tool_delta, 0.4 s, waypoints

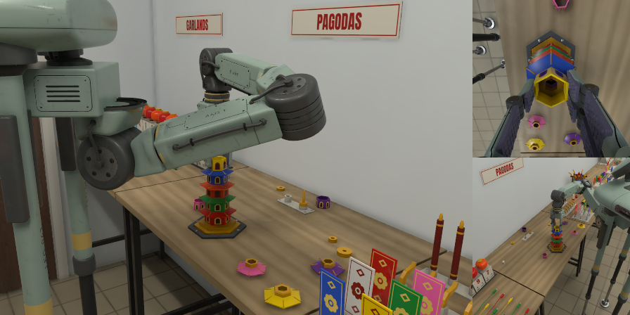R -47 311 1103, 0 100 0, 83 0 55, 41. Base. Camera 507, 0 27 96, 100 -1 0

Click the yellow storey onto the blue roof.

R500500500500500500512 B500500500
